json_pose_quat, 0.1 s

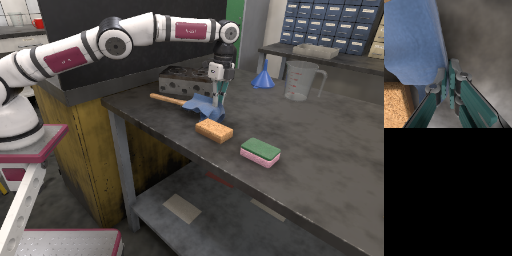R 422 -695 908, -6 7 -100, 66 -75 -9, 3. Camera -402 -585 1281, 86 -2 -50, -2 -100 1
{"arm": {"position": [0.422, -0.695, 0.908], "rotation": [0.045, -0.935, -0.352, 0.014], "gripper": 0.003}}

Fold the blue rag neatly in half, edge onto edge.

{"arm": {"position": [0.428, -0.713, 0.894], "rotation": [0.004, -0.936, -0.353, 0.004], "gripper": 0.005}}
